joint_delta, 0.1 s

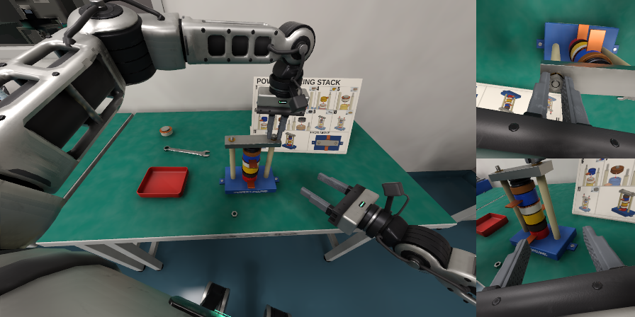R joints 26 65 -61 122 -124 -2 -3, 413 -97 134, 57 80 -18, 82 -58 0, 68. L joints 104 15 -100 78 -76 87 -108, 490 35 218, 0 0 -100, -19 98 0, 16. Torso joints 416. Base. Head 17 46. Camera 117 24 490, 66 21 -72, 30 -95 0

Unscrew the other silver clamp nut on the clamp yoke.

R500500499499500499500500 L517497474500520483771484 B500500500 E499499
